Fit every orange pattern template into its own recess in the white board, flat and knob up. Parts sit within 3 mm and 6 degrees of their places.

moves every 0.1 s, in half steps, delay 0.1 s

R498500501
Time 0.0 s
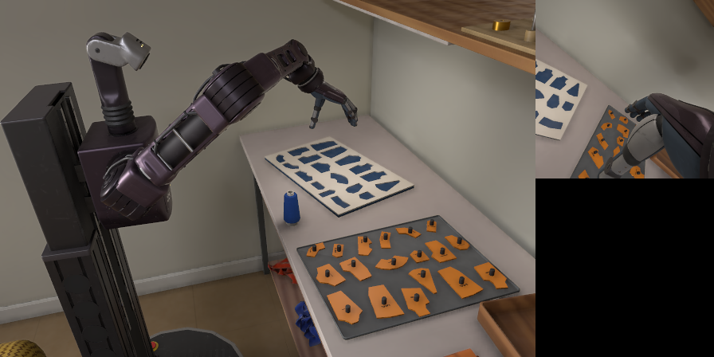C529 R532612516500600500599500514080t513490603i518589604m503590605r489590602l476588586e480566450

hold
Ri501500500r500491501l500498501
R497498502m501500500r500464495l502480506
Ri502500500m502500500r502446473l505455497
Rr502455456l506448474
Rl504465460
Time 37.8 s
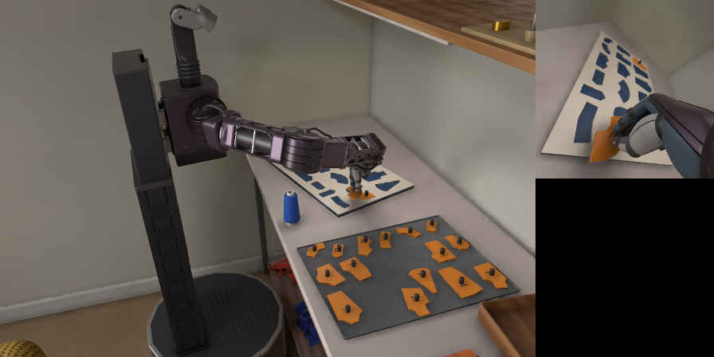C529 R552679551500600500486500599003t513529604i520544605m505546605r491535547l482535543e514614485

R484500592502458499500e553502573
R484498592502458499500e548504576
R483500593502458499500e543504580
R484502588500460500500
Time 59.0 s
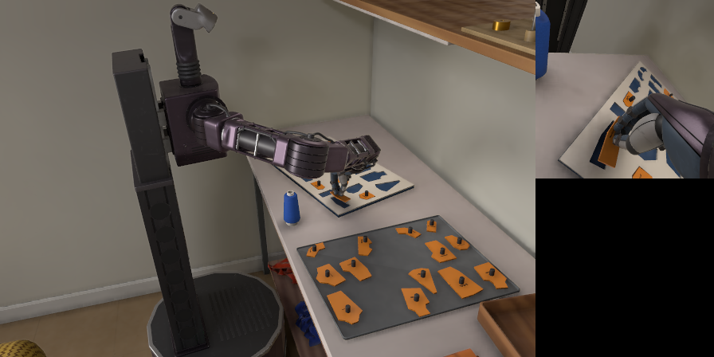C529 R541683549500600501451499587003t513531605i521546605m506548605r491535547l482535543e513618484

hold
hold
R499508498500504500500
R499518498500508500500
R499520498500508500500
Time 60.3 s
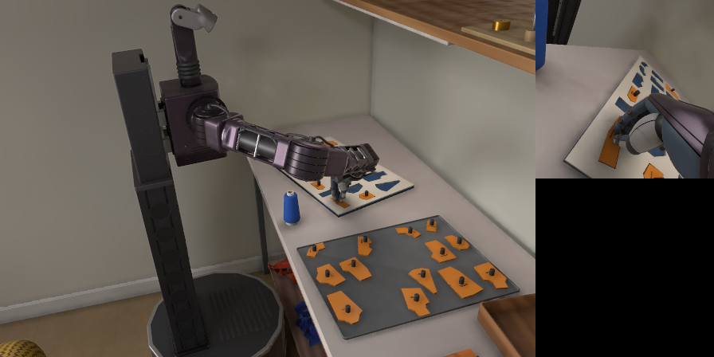C529 R541688549499600501455499589003t513531605i521546605m505547605r491536547l482535543e513620484

Rt500502500i500499500m500499500
Rt500499500i500501500m500501500
Rt500497500i500503500m500503500
Rt500495500i500505500m500505500
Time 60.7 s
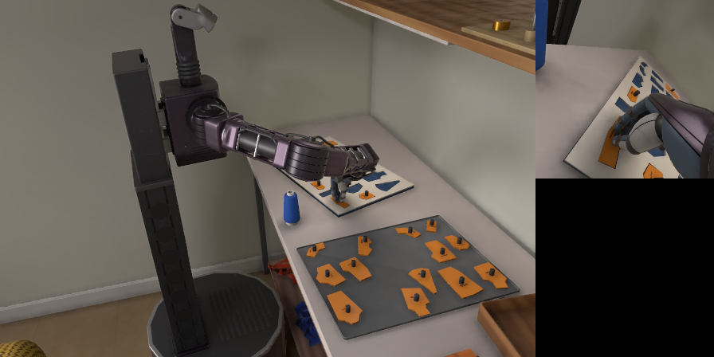C529 R541688549499600501455499589005t513530605i521547606m505548606r491536547l482535543e513620484

Rt500490499i500512499m500511499r500500503l500499503
Rt500492500i499509500m500508500r500499503
Rt500495500m500505500r500498506l501498505
Ri499501500r500499503l500500503
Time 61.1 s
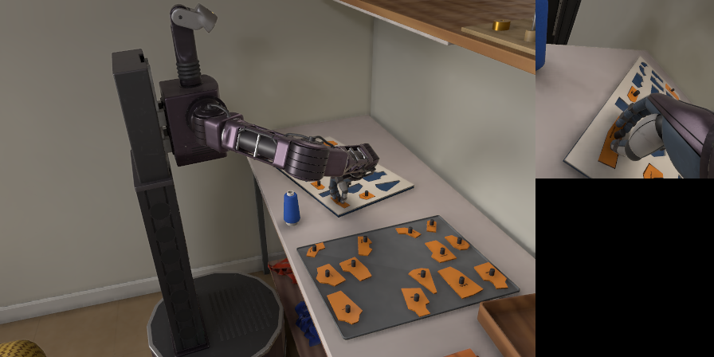C529 R541688549499600501455499589022t513522605i521556605m505557605r492536549l482534545e513620484

Rl500500503
Rm500499500r500500502l500500501
Rl500500501
Rl500500501
R498498501r500500502
R498496501
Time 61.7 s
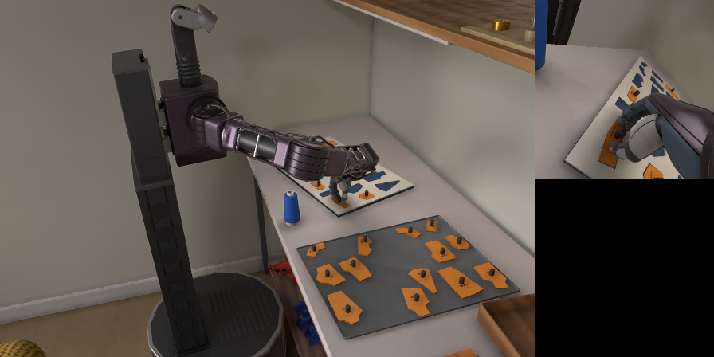C529 R541688549499600501455499589024t513521605i520557605m505557605r492534554l482534549e513620484

R498492501
R498484501
R500470496500502500500
R498460485500506500500
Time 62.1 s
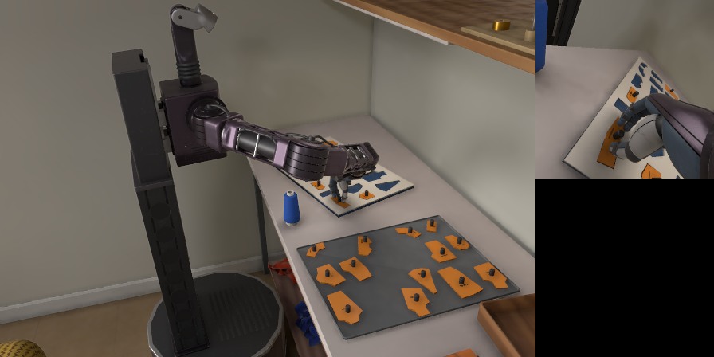C529 R541687549500600501455499589024t513521605i520557605m505557605r492534555l481534549e513619483

R497468464499514498500
R495482439499520498500
R497494415500528500500
R497498396500534500500
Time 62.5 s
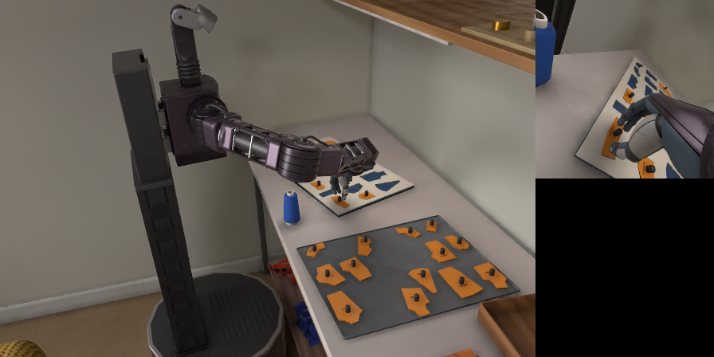C529 R541681542500600501463499593024t513521605i520557605m505557605r492534555l481534549e507617477

R497500386498538501500
R497500382498538501500
R497500382498540501500
R496500380500540500500
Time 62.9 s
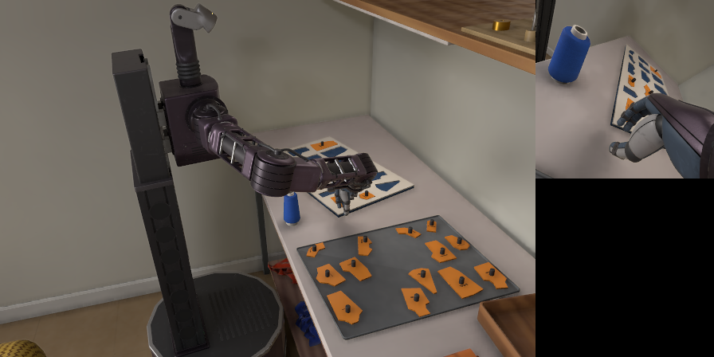C529 R540681520500600501486499599024t513521605i520557605m505557605r492534555l481534549e492618466

R496498380497540499500
R497498382497538499500
R497500389498536501500e450504484
R498502398500534500500e459506490
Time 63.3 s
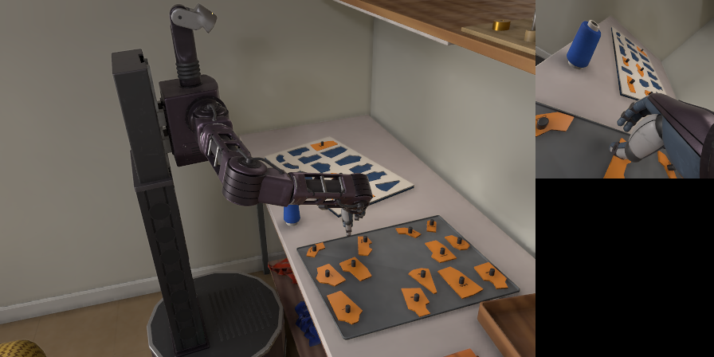C529 R540681497500600500514500599024t513521605i520557605m505557605r492534555l481534549e478617460

R498504417500528500500e471504495
R498506433498522501500e485504498
R499508456498516501500
R499508475497510499500
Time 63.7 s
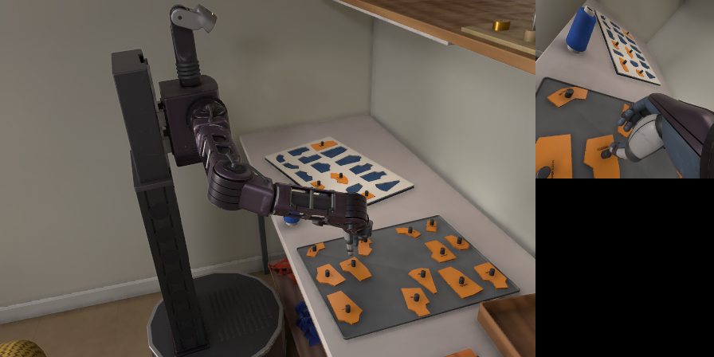C529 R539682479500600501533499594024t513521605i520557605m505557605r492534555l481534549e471618458

R499504491
hold
R501500502500500500500
hold
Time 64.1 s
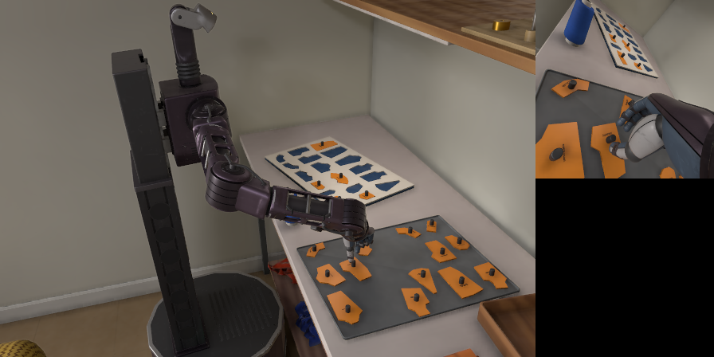C529 R539683475500600500537500593024t513521605i520557605m505557605r492534555l481534549e470619458

hold
R499498503
hold
hold
R499498503
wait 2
R501514502
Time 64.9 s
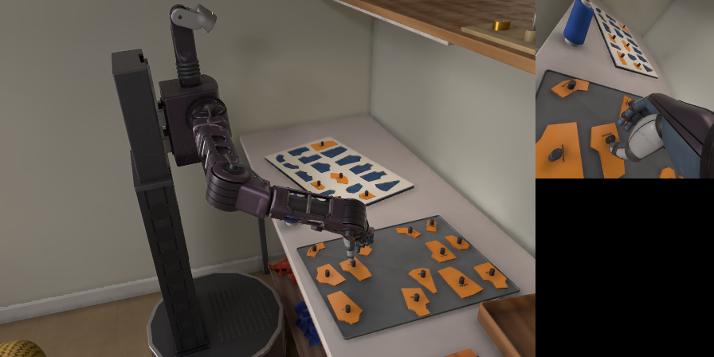C529 R539683475500600500537500593024t513521605i520557605m505557605r492534555l481534549e470619458

R501528502
R501532502
R499524503t500506499i500495500m500495500l501499501
R499514503
